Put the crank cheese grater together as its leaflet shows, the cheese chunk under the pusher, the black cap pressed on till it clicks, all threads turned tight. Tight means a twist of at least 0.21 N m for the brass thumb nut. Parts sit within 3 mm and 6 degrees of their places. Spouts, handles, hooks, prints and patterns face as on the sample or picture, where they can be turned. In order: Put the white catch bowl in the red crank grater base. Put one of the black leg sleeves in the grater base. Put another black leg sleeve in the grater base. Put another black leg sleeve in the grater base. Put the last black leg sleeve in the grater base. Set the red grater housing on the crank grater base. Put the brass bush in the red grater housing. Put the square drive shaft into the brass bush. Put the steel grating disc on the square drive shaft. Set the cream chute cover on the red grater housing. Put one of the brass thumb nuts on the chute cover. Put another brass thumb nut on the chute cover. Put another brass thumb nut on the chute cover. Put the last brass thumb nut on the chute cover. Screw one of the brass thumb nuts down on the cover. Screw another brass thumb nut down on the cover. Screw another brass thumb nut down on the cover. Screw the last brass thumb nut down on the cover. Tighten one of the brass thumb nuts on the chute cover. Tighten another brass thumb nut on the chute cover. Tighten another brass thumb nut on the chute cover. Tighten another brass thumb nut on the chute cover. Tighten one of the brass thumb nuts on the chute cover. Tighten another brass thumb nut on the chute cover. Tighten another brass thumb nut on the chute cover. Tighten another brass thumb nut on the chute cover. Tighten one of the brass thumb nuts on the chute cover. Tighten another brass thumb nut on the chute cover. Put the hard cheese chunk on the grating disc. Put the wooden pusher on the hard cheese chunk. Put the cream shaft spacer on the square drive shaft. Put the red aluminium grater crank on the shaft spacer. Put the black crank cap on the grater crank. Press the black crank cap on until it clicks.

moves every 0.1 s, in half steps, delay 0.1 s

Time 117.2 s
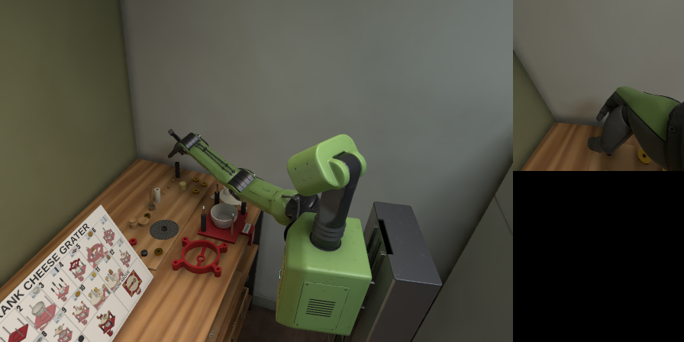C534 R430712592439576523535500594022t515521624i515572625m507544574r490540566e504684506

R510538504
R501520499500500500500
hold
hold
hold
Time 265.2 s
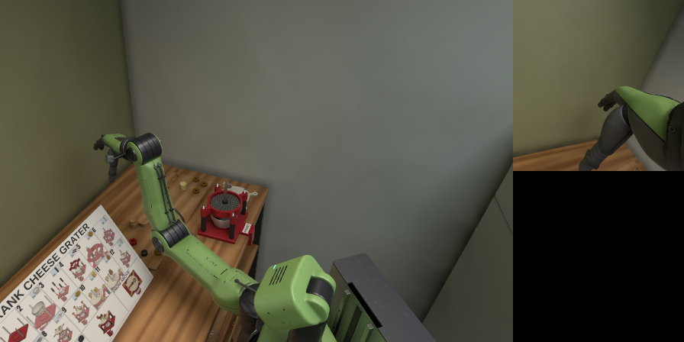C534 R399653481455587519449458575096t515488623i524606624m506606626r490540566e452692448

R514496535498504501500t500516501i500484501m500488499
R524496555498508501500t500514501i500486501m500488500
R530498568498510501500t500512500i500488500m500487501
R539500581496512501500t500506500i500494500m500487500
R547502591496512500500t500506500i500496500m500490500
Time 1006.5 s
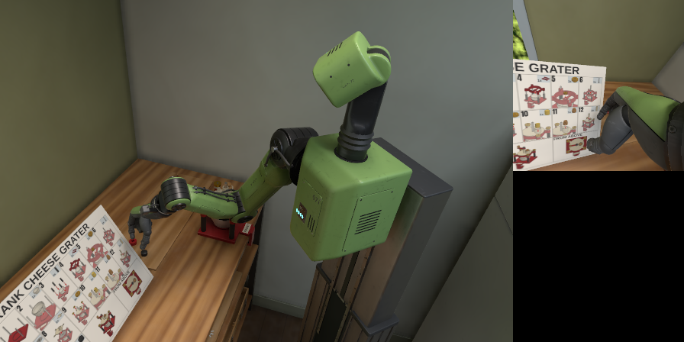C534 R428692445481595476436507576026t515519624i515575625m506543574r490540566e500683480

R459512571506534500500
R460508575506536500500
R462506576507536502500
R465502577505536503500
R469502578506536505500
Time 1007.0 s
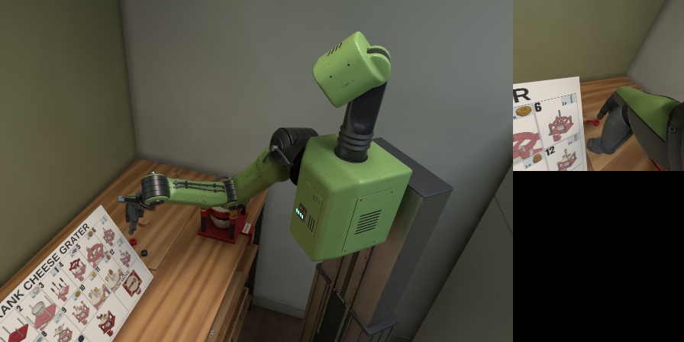C534 R417695465475596488464503593026t515519624i515575625m506543574r490540566e494676487

R470504582507534504500
R471520584506528505500
R472542580506522507500
R481570556501506504500
R492588530499490502500
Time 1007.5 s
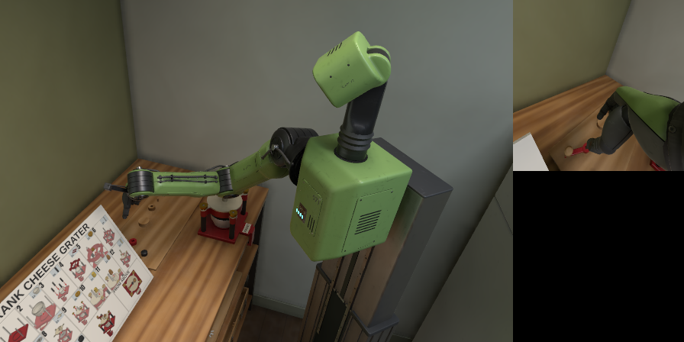C534 R408702486470595499489498599026t515519624i515575625m506543574r490540566e492672492

R501590510498482501500
R507578502496482501500
R508558500496486501500
R508542500498490501500
R504522499
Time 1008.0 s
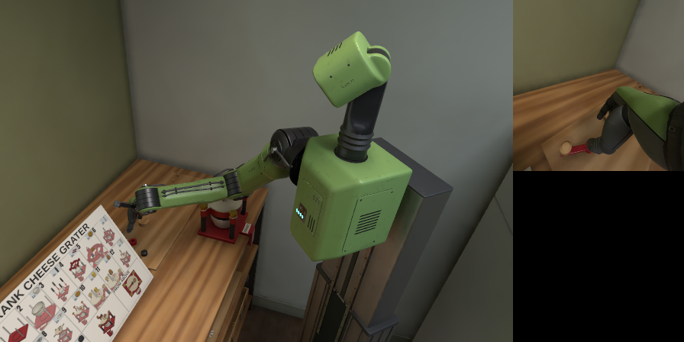C534 R409722488470595493476500597026t515519624i515575625m506543574r490540566e500675494

R501506498500498500500
hold
hold
R500502500
R500510500e500510500
R500526500e500528500
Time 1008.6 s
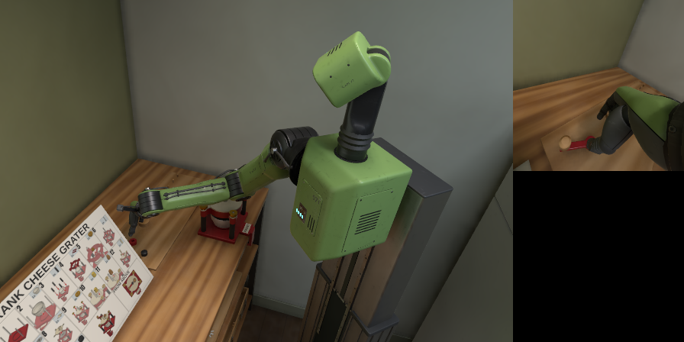C534 R409724488470595492475500597026t515519624i515575625m506543574r490540566e500676493

R500540500e500542500
R499544498e500544500
R499534498e500536500
R499518498e500520500
Re500504500
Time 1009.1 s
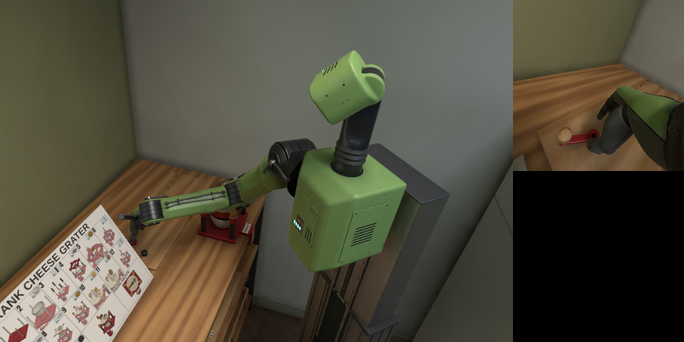C534 R409734488470595492475500597026t515519624i515575625m506543574r490540566e500686494

hold
hold
hold
R503510497500496500500
R505518496500490500500
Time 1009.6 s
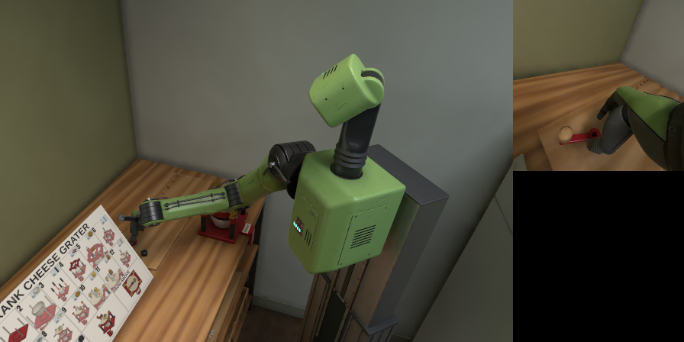C534 R409734488470595492474500596026t515519624i515575625m506543574r490540566e501686494

R505522496500488500500
R501520498500490500500
R500516500500492500500
R500512500
R500506500500498500500
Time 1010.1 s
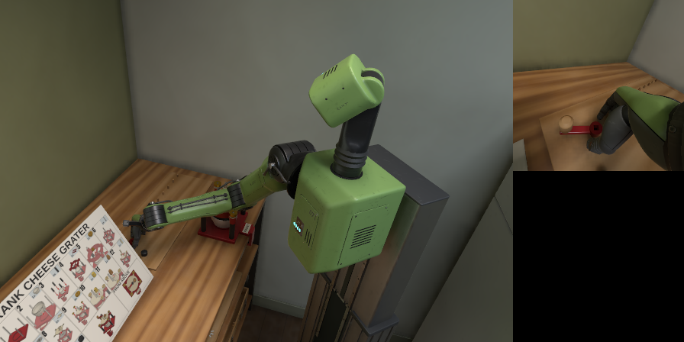C534 R410739487471595489466500594026t515519624i515575625m506543574r490540566e503686494

hold
hold
Rt500504500i500497500
Ri500496500
Rt500504500i500496500
Rt500504500i500496500
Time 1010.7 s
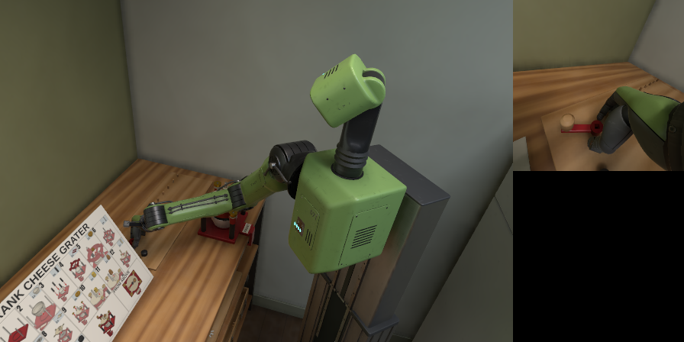C534 R410739487471595489465500594022t515521624i515573625m506543574r490540566e503687494

Ri500496500
Rt500504500i499496500
Rt501499500i500496500
Ri500496500
Ri500495500
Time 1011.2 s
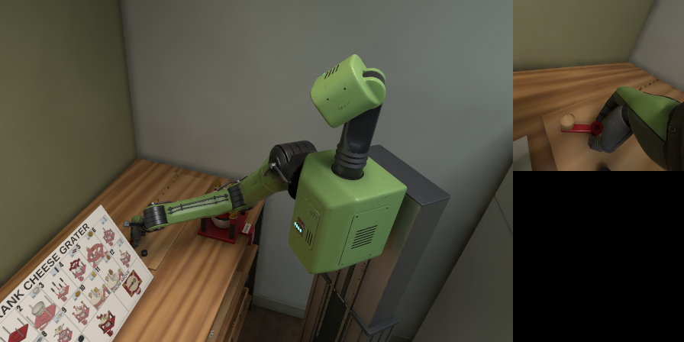C534 R410739486471595489465501594018t515522624i515567625m506543574r490540566e503687494

hold
Ri500495500
Ri501495500
Rt500501500i501494500
Ri501494500
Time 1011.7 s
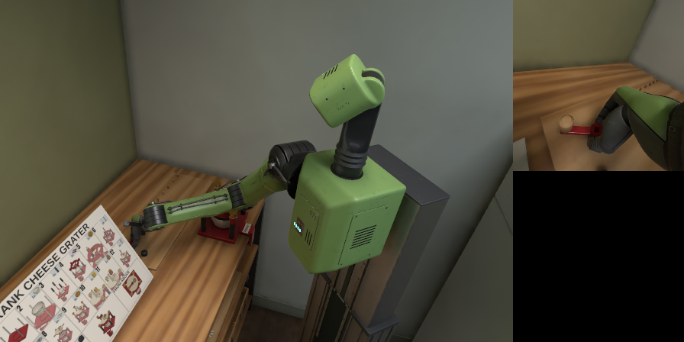C534 R410739487471595489465500594017t515521624i516562626m506543574r490540566e503686494

Ri500493499
Ri501492499
Rt500505499i501494498
Rt501514498i502488496m500500497r500500498
Rt501522495i503482492r500500497
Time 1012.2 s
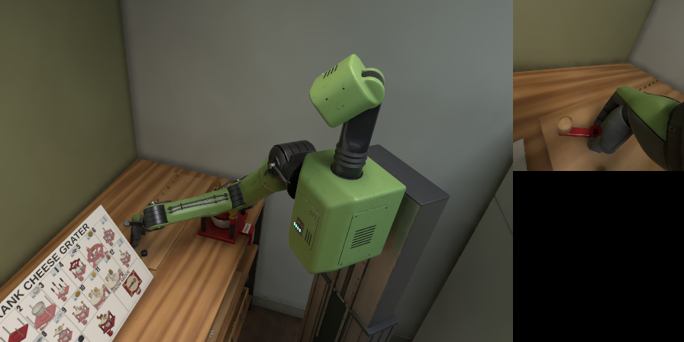C534 R410739488471595489465500594015t515521624i516557626m506543574r490540566e503686494

Rt501523495i503481492m500500497
Ri503480492m500500497r500500497
Rm500500497r500500497
Rm500500497
Ri504479491m500500497r500500497
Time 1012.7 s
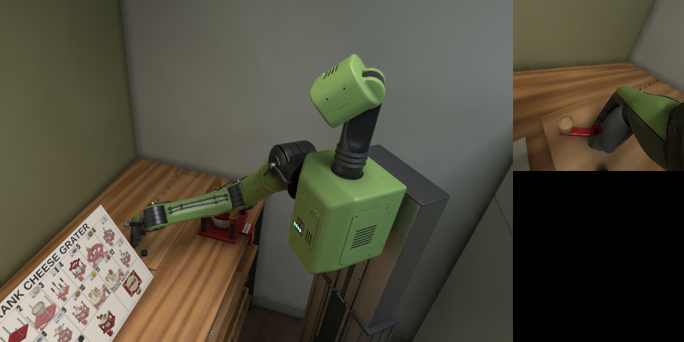C534 R410739487471595489465500594012t515523624i516557626m507544569r490540561e503687494

hold
Rt502521494m500500497r500501497
hold
Rm500500497r500501498
hold
R501498504500502500500
R501492504500504500500m500501499r500502499
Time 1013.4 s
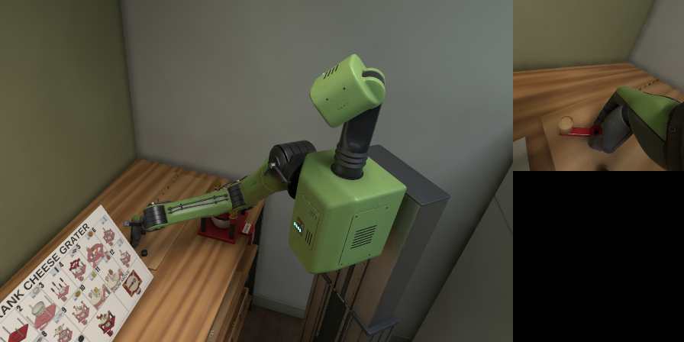C534 R410739487471595489465500594012t515523624i516557626m507544564r490542556e503687494

R499482502500508500500
R500472500500512500500
R499456498500516500500
R495438497502518501500
R489418499506512505500
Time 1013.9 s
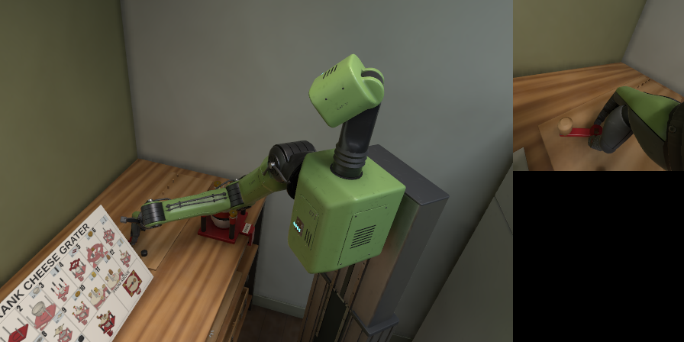C534 R410731487470595493476500597013t515523624i516557626m507545563r490544555e499685494

R486402502509504508500
R486394502511498509500
R490392501513494509500
R495392497514492511500
R501392496514490511500
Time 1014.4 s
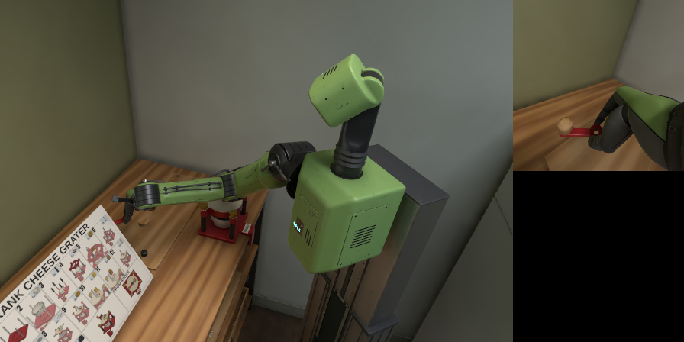C534 R406707488463593501477490597013t515523624i516557626m507545563r490544555e494679498

R509394489515490508500
R518400478513486509500
R534426452508480506500
R548458429502474501500
R552494417496472495500
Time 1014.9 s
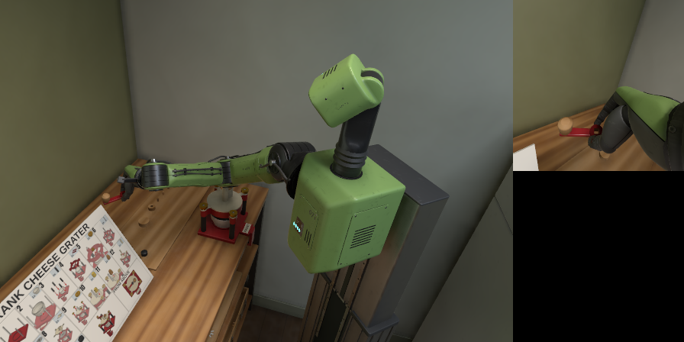C534 R411680480455589506465477591013t515523624i516557626m507545563r490544555e491672503

R551520413489472493500t503522495i503480492
R551536414485474492500
R552540415483476491500
R554540415483476491500
R556534414481476491500
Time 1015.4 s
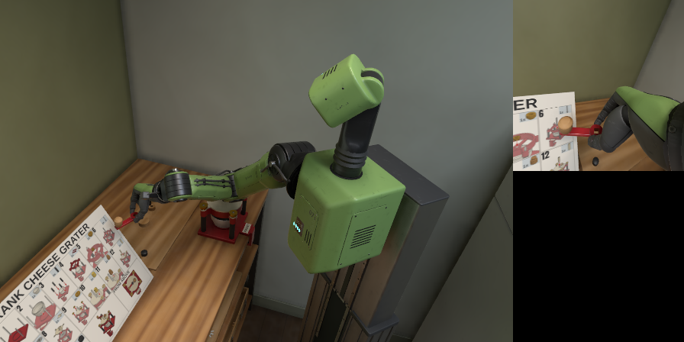C534 R426687458462591486443489581012t515524625i516558626m507545563r490544555e499685493

R560530415481474491500
R558524416485472492500
R550518422491468490500
R539514430497466490500
R526510442500470492500
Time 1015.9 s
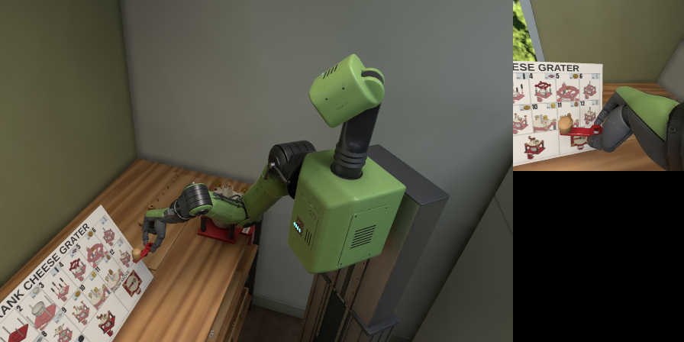C534 R440693436476591466423504564012t515524625i516558626m507545563r490544555e509697478

R517506453503474495500
R511504467503478497500
R508504477501486498500
R505502488501492498500
hold
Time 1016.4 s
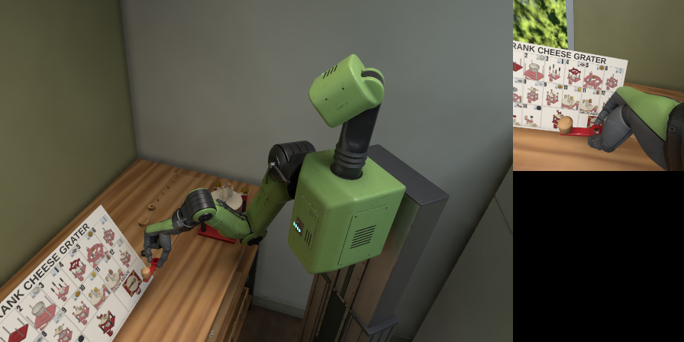C534 R445695426486592464413506548012t515524625i516558626m507545563r490544555e511701469

hold
hold
hold
R500496500
R500486500e502484501
R500472500e504468501
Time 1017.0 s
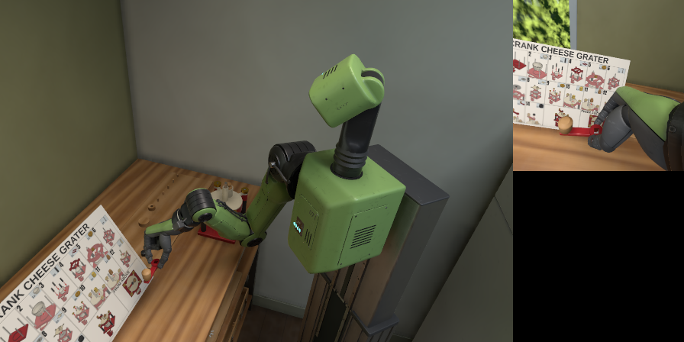C534 R445693426487593465412506548012t515524625i516558626m507545563r490544555e510699469

R500458500e502458501
R502448499e495456497
R500446500e493454496
R500450500e495456497
R500454500e498456499
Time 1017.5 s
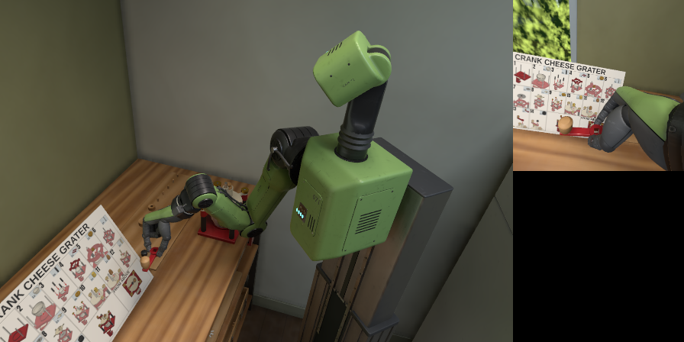C534 R445680426487593465412506548012t515524625i516558626m507545563r490544555e510687468

R500456500e500458500
R500458500e502458501
R500458500e502458501
R500456500e500456500
R500460500e502456501
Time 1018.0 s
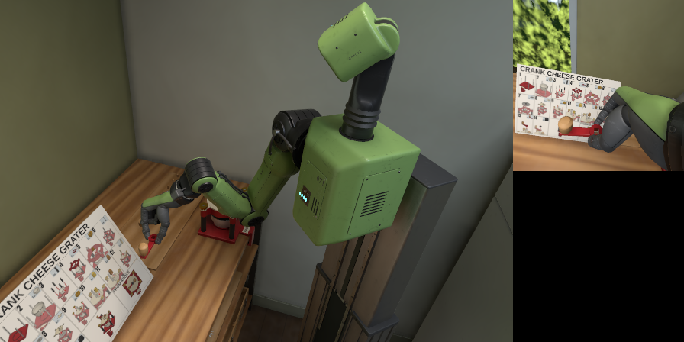C534 R445670426487593465412506548012t515524625i516558626m507545563r490544555e510678468

R500468500e512458507
R500484500e510474505
hold
hold
hold
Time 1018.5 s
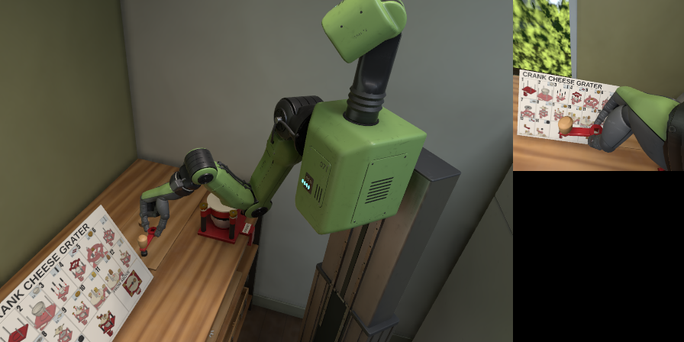C534 R445665426487593465412506548012t515524625i516558626m507545563r490544555e511670469

hold
hold
R502498499 B500500503
B500500511
B500500523
B500500534
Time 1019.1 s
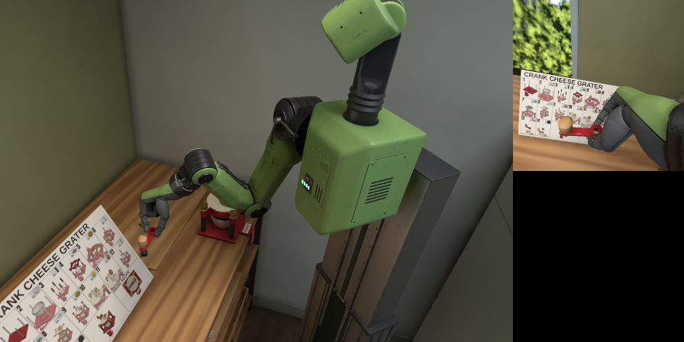C534 R445664425487593464412506547012t515524625i516558626m507545563r490544555e510670468

R499500496 B500500544
B500500553
B500500561
R502498498 B500500568
B500500574
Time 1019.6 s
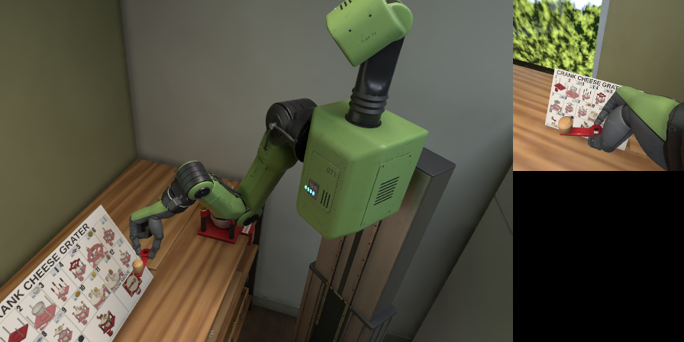C534 R446664401495593463404506528012t515524625i516558626m507545563r490544555e501670454

B500500578
B500500580
B500500580
B500500579
B500500577
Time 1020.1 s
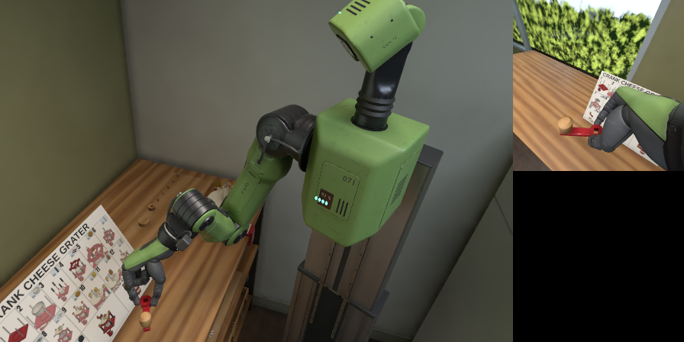C534 R454664370505593462400506502012t515524625i516558626m507545563r490544555e494670438

B500500573
B500500567
B500500560
B500500552
B500500543
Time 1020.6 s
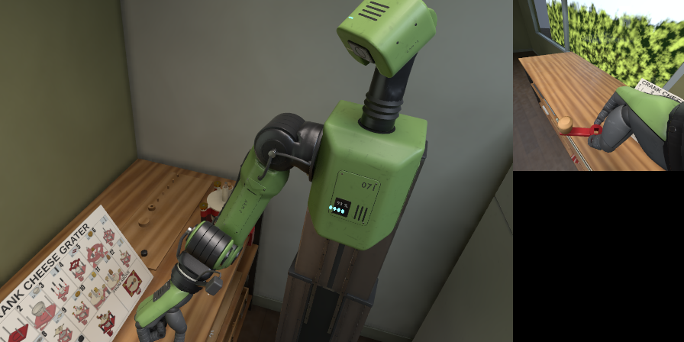C534 R472664340515593465403506475012t515524625i516558626m507545563r490544555e491670416

B500500533
R499500502 B500500522
B500500510
hold
hold
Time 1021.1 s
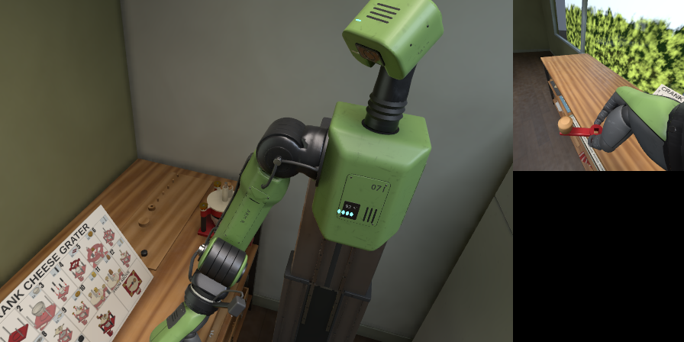C534 R479664332518593467406506466012t515524625i516558626m507545563r490544555e491670410

B498500500
B489500498
B474500496
B459500492
B449500490
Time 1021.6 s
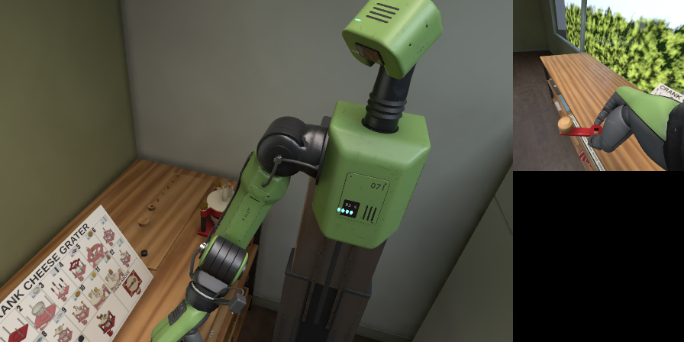C534 R480665338518593467406506467012t516524625i516558626m507545563r490544555e494670421

B444501488
B445501488
B451501491
B463500495
B479500497
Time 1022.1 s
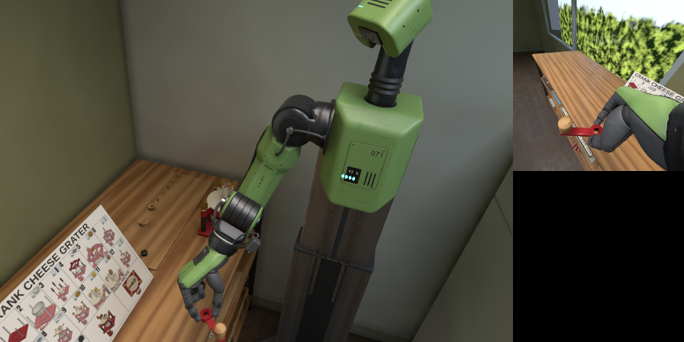C534 R486664371516592466405506471012t516524625i516558626m507545563r490544555e502670449

B494500497
B501500493
B501500485
B500500476
B500500467
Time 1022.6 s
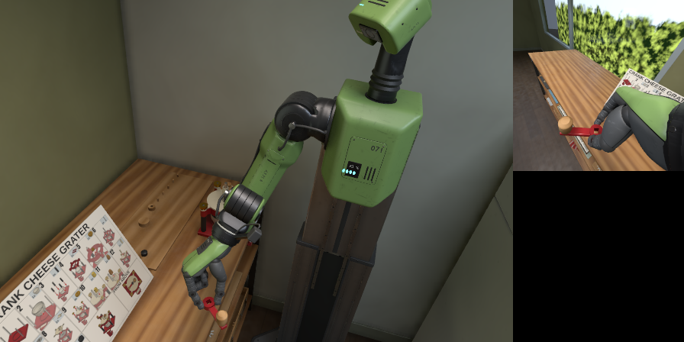C534 R484665375515593466404506474012t516524625i516558626m507545563r490544555e502670453

R502496510 B500500459
R499500502 B500500452
B500500446
B500500439
B500500433
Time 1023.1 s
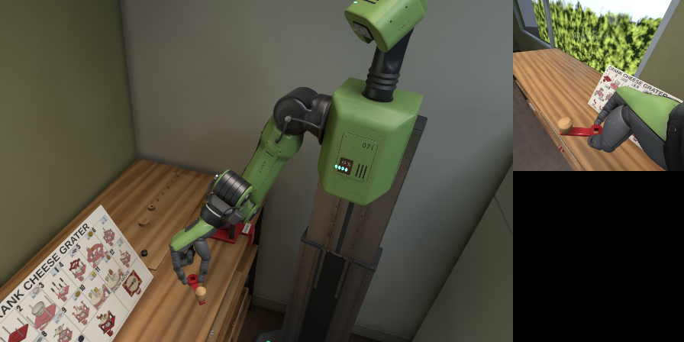C534 R474664390510593464401506488012t516524625i516558626m507545563r490544555e503670464

R501498504 B500500428
B500500425
B500500421
R500500500500500500500 B500500419
B500500417
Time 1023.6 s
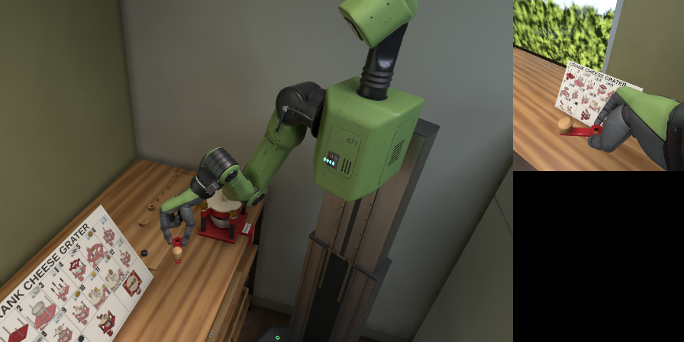C534 R460664424498593462402506518012t516524625i516558626m507545563r490544555e510670488

B500500416
B500500416
B500500417
B500500419
B500500422
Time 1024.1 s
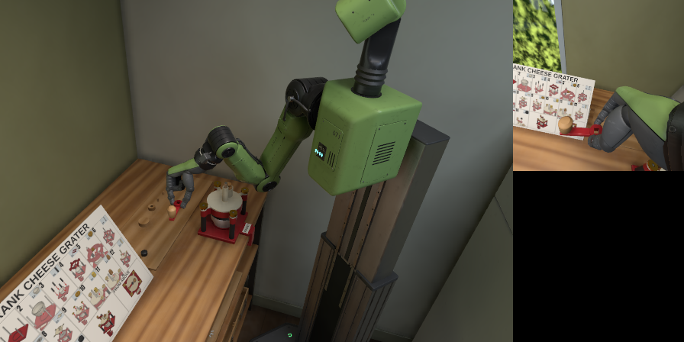C534 R456664462487593465412506548012t516524625i516558626m507545563r490544555e524670507

B500500425
B500500430
B500500435
R499498498 B500500442
B500500448
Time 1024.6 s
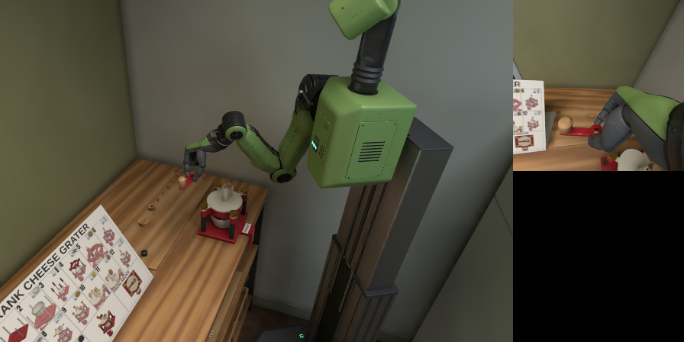C534 R462664491479593469426506567012t516524625i516558626m507545563r490544555e537670517

B500500455
B500500463
Rt502522493 B500500471
R499500498 B500500480
B500500488
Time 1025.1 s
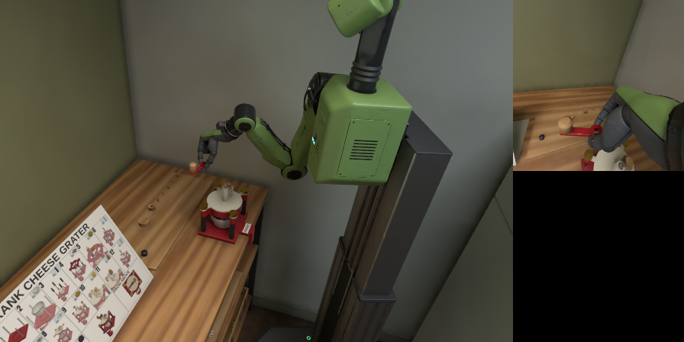C534 R469664509474593473438506578012t515524625i516558626m507545563r490544555e547670523

hold
R500500497
hold
hold
hold
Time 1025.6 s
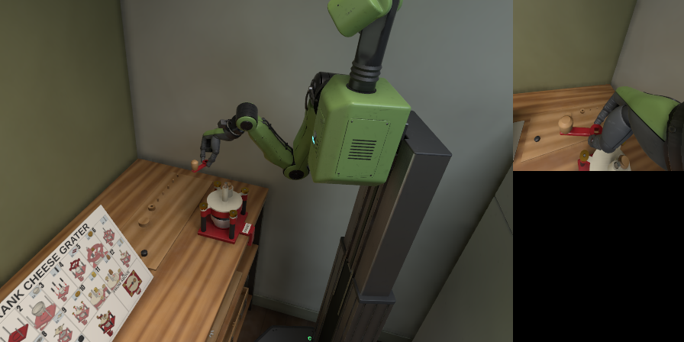C534 R470664511474593473439506579012t516524624i516558626m507545563r490544555e548670523

hold
hold
R500502500
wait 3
B500500502
B500500509
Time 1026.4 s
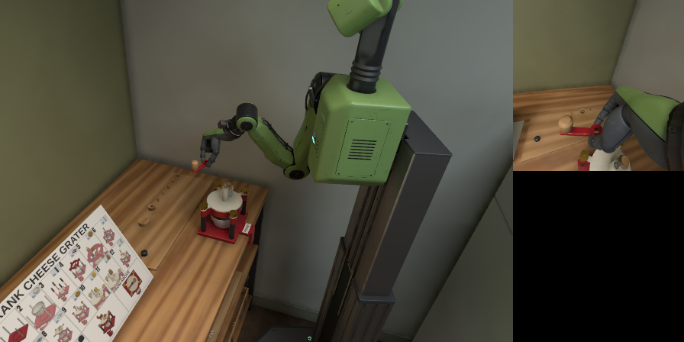C534 R470665511474593473439506579012t516524624i516558626m507545563r490544555e549670523

B500500520
B500500531
R497500497 B500500541
B500500549
R499500496500500500500 B500500557
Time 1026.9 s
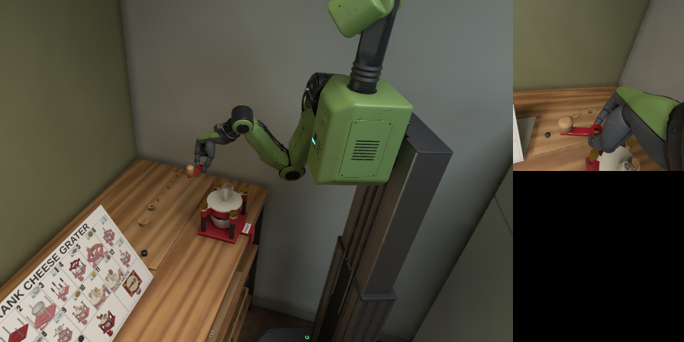C534 R465665499477593470431506572012t516524624i516558626m507545563r490544555e540670519

B500500564
B500500570
B500500574
Rt501520494 B500500578
B500500581
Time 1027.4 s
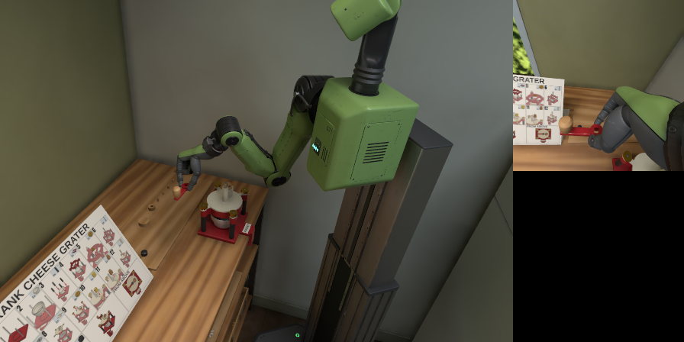C534 R457665469485593465415506553012t516524624i516558626m507545563r490544555e525670507

B500500582
B500500582
B500500580
B500500577
B500500573
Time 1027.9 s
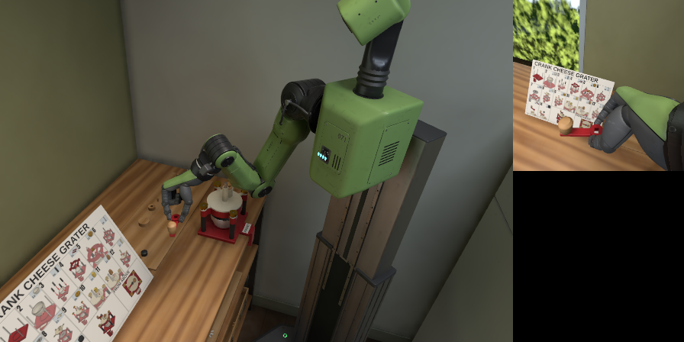C534 R458665433496593462403506525012t515524624i516558626m507545563r490544555e511670489

B500500569
B500500562
B500500554
B500500546
B500500537
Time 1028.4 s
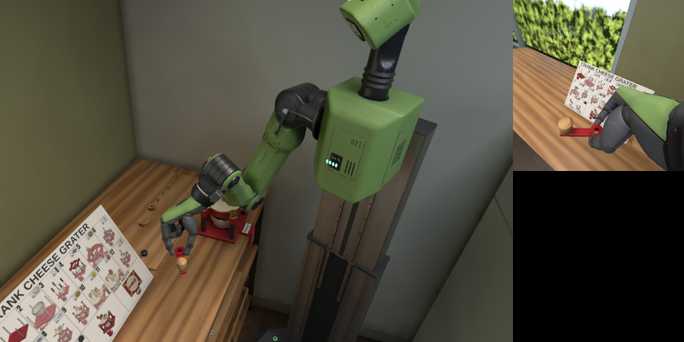C534 R466665405505593463400506502012t515524624i516558626m507545563r490544555e505670473

B500500528
R500500502 B500500517
B500500508
hold
hold
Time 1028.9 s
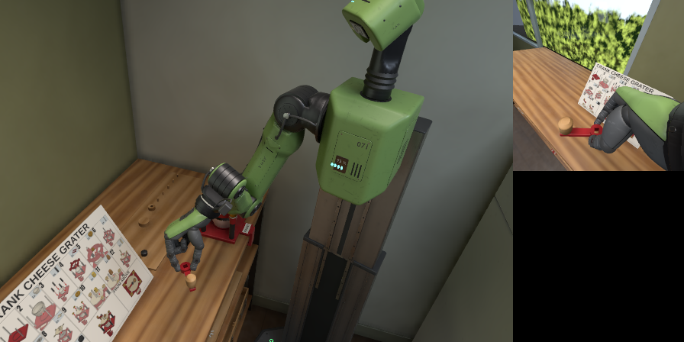C534 R470665397507593463400506495012t515524624i516558626m507545563r490544555e504670469

R496512501499500502500
R489526501501498502500
R482542504501496504500
R480554507500494506500
R479566515500492506500t503521494
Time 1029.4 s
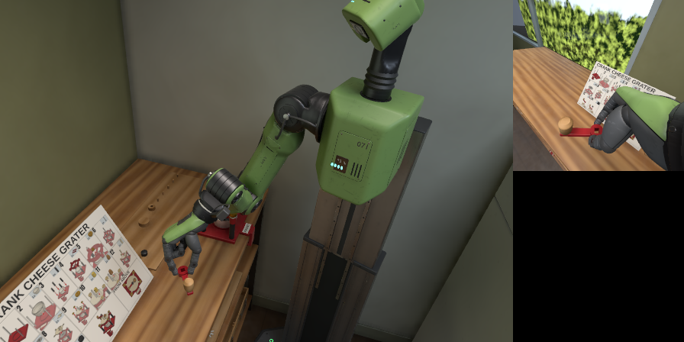C534 R467672398506593464400503493012t515524624i516558626m507545563r490544555e506670477

R480576522502492507500
R483582526500490506500
R488584530500488506500
R494584540501488504500
R498582547501486504500
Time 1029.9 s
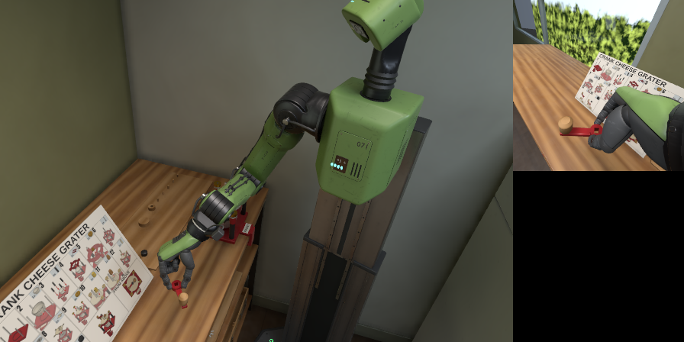C534 R463693405504594466401498484012t515524624i516558626m507545563r490544555e509665496

R503580552499486504500
R508576558499486502500
R512572563500484500500
R517570569498484499500
R520564573499484498500
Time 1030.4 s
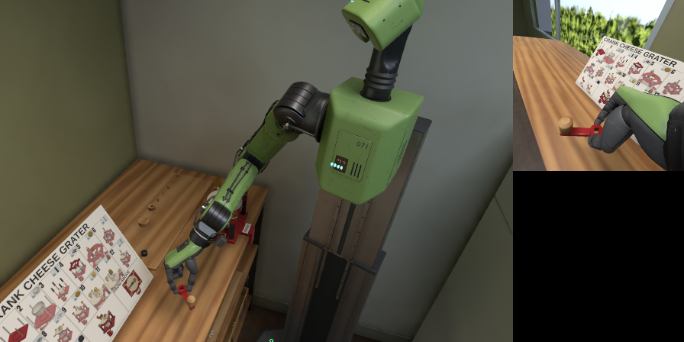C534 R464712418506594467404496472012t515524624i516558626m507545563r490544555e511657511

R525558579499484496500
R528550582499484496500
R529546580499484496500
R524544564499488496500
R519546544499494498500
